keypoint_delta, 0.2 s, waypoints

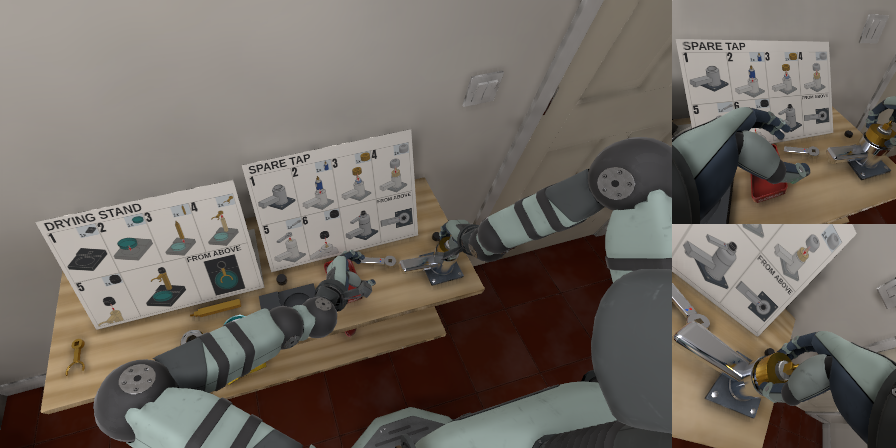R 254 800 470, -2 100 0, -5 0 100, 43, tips 15 13 104, 21 68 106, 6 70 105, -9 36 47. L 44 746 382, 70 65 30, 39 -1 -92, 49, tips 13 -8 104, 20 -70 105, 5 -70 105, -8 -34 55. Base. Camera 909, -2 83 56, 100 3 0

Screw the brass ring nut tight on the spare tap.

R502500501479501518523501482t499522495i499490499m500489498r500500500 L501500500501500496498500504t500500500i500500500m500500500r500500500 B500500500
